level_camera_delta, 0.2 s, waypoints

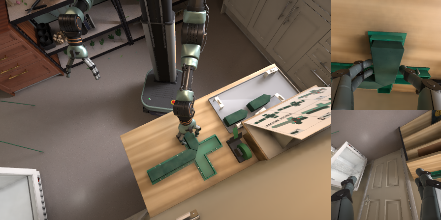R -463 698 469, -10 80 -59, 100 8 -5, 126, tips 0 -75 146, 12 74 147, -12 74 147. L 64 898 189, 16 92 -35, 89 1 45, 58, tips 0 38 145, 12 -37 146, -12 -37 146. Base. Camera 943, -7 93 36, 100 7 0

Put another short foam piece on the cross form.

R500500500500500500500m500500500 L500499500500500500502t500501500i500499500m500499500 B500500500
